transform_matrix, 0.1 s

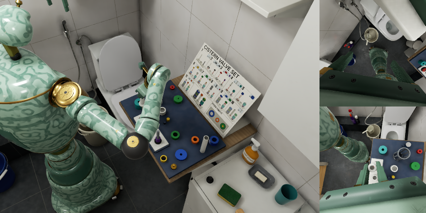R 292 -387 244, 8 47 -88, 99 -17 0, 21. L 478 246 392, 0 0 -100, 0 -100 0, 110. Base. Camera -319 -826 1115, 53 30 -79, 50 -87 1
right matrix: 0.154 0.985 0.078 0.292 0.866 -0.172 0.470 -0.387 0.476 -0.005 -0.879 0.244; gripper: 0.021
left matrix: 1.000 0.001 0.003 0.478 0.001 -1.000 -0.002 0.246 0.003 0.002 -1.000 0.392; gripper: 0.110
base: 0.000 0.000 0.000

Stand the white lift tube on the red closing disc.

right matrix: 0.154 0.985 0.077 0.292 0.866 -0.173 0.470 -0.386 0.476 -0.005 -0.880 0.235; gripper: 0.015
